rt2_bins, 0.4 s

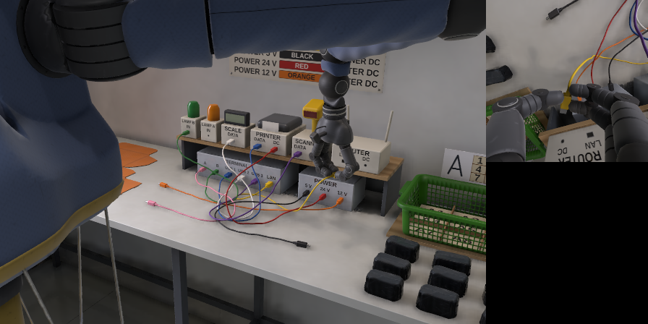R 700 -462 150, 12 -4 -99, 49 87 2, 7, tips 0 -16 159, 15 12 159, -15 14 160. Base. Camera -550 -763 662, 85 39 -35, 42 -91 0

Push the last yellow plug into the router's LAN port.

0 129 133 141 128 128 184 255 128 128 128 128 128 128 128 128 128 128 128 128
